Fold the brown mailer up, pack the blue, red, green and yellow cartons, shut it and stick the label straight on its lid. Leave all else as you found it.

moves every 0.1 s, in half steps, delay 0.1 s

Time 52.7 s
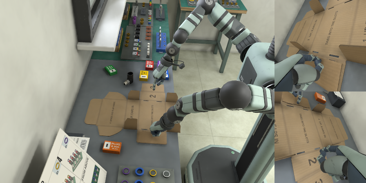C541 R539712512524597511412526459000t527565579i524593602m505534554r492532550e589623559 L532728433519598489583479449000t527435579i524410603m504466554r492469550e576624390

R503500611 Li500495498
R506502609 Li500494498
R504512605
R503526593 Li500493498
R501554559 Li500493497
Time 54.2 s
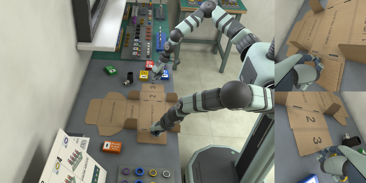C541 R540729545523597511412526460000t527565579i522591603m505534554r492532550e599635577 L532728433519598489583478449000t527435579i524406602m504466554r492469550e576624390

R499496492
R499490494 L502516496i501497498
R499484492i504503499 Li501497497
R501478490i504504498 Li501497497
R499474488i505504498 Li500498497
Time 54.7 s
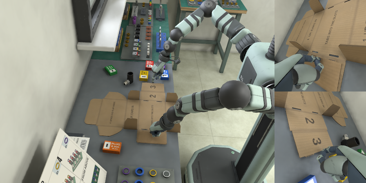C541 R540727545524597511412526460000t527565579i521590603m505534554r492532550e599634577 L532728433519598489583478449000t527435579i524406602m504466554r492468550e576624390

R500468482i505505498 Li501496496
R499466476i506505498 Li500501498
R497466470 Li501498497
R498468464i507507497 Li501499498
R499472456 Li501499499
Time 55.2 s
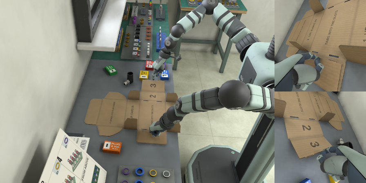C541 R540719542523597511412526461000t527565579i520588603m505534554r492532550e600630576 L532728433519598489583478449000t527435579i524405599m504466554r492469550e576624390

R500476448i509509496
R499484441 Li501500502
R501498438i511511496 Li501501502
R501516440i512510496 Li501502503
R500532446i508507497e463512470
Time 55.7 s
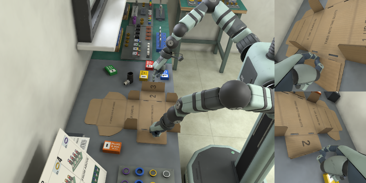C541 R539713528521597510411523460000t527565579i528594601m505534554r492532550e598625571 L532728432519597489583478449000t527435579i525403598m504466554r492469550e576624391

R497538455i504503498 Li500504503
R498542462i501502499 Li499505502
R498540466i499501500 Li498504502
R499536470i498501500 Li499501501
R500534480i496499501 Li499502501
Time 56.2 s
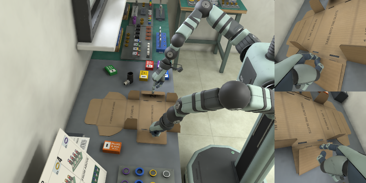C541 R539722518523597511412526460000t527565579i533599598m505534554r492532550e589628563 L532728433519598489583478449000t527435579i525406601m504466554r492468550e576624390

R499530488i496498502 Li499502501
R499520494i496497502
Ri496496502
Ri496496502 Li499503502
Ri495496502
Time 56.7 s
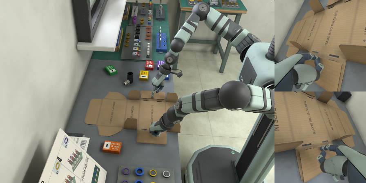C541 R538727515523597511412526459000t527565579i529597600m505534554r492532550e586632561 L532728433519598489583478449000t527435579i525405600m504466554r492469550e576624390

R502496504i496495502 L505512493
R501470510i495494503 L506482487i499505502
R499442510i496493503 L506446479
R498430484 L518416484e540450484
R493434453i499497501 L533406492i499503501e548446481
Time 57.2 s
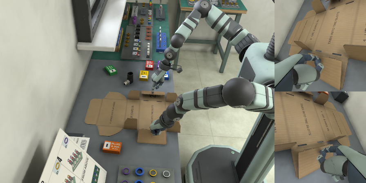C541 R538720516524597511412526460000t527565579i522590603m505534554r492532550e588628562 L532721430521597487583475450000t527435579i524409603m504466554r492468550e579620389

R486442430500500500500i500498500 L546408499e554444486
R481452421i501502499 L550418506i500498499e553450490
R479456421i502504499 L536450506i501497499
R482460425i502504499
R489474452 L502498500
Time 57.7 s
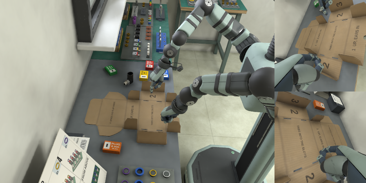C541 R533705498524597511412526460000t527565579i523591603m505534554r492532550e585620549 L542702431522597487583475450000t527435579i524409602m504466554r492469550e593607385

hold
hold
hold
hold
R502500500
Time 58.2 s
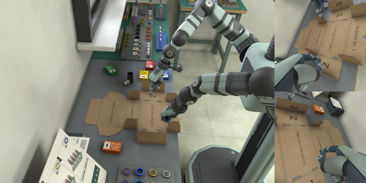C541 R532703494524597511412526460000t527565579i524592602m505534554r492532550e584618544 L542702431522597487583474450000t527435579i524408602m504466554r492469550e593607385

L504500500
R500502498
L504498500
hold
hold
hold
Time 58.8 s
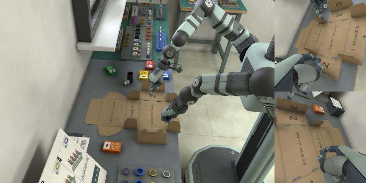C541 R532704493524597511412526460000t527565579i524592602m505534554r492532550e584619543 L543702431522597487583474450000t527435579i524408602m504466554r492469550e593607385

Lt500501502i499500500
Lt499513513i496500501m500500501
Lt495538526i493502502m501499504r500499502
Lt491560525i491503502m501499505r500499504
Lt489559514m501498507
Lt489545501i495502500m500498505r500499504
Lt492525496r500499503
